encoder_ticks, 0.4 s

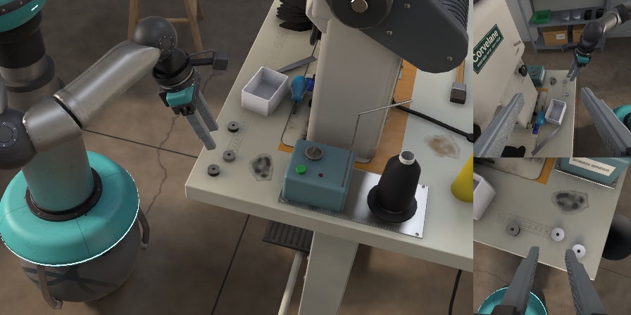R joints 44 33 -59 111 -140 89 48, 430 -68 815, 35 10 -93, 23 -97 -2, 36. L joints 60 65 -27 88 -57 90 -54, 426 240 1127, 22 -81 -54, -97 -21 -8, 80. Torso joints 208. Camera 695 -782 1595, -19 64 -74, 95 30 1
2553,2422,1380,3314,455,3064,2598,36,2735,2793,1741,3044,1400,3074,1436,80,208

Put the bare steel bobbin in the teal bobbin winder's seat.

2556,2419,1380,3303,456,3061,2592,36,2735,2792,1741,3043,1400,3075,1436,80,208
